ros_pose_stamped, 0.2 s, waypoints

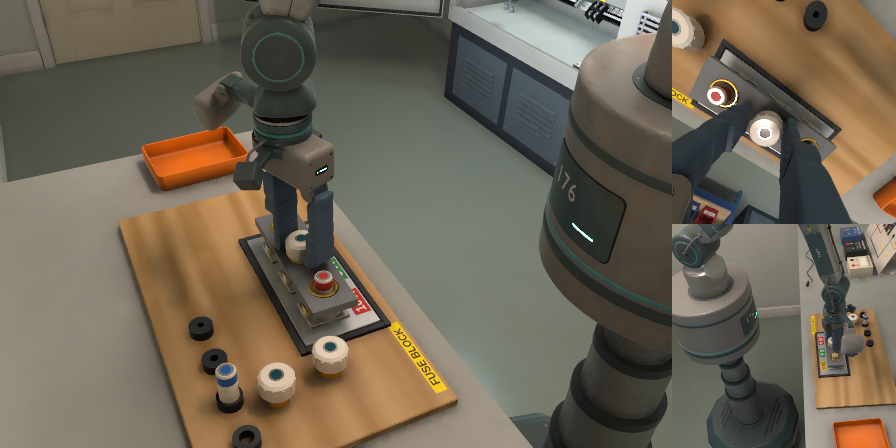R 505 -61 73, -1 0 -100, 56 -83 0, 43. Camera 569 567 566, -15 -79 -60, -98 19 0
pose: {position: {x: 0.5048, y: -0.0614, z: 0.0733}, orientation: {x: -0.956, y: -0.293, z: 0.003, w: 0.000}}
gripper: {position: 0.0433}

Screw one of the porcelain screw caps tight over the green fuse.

pose: {position: {x: 0.5092, y: -0.0572, z: 0.0731}, orientation: {x: -0.900, y: -0.437, z: 0.002, w: 0.000}}
gripper: {position: 0.0512}
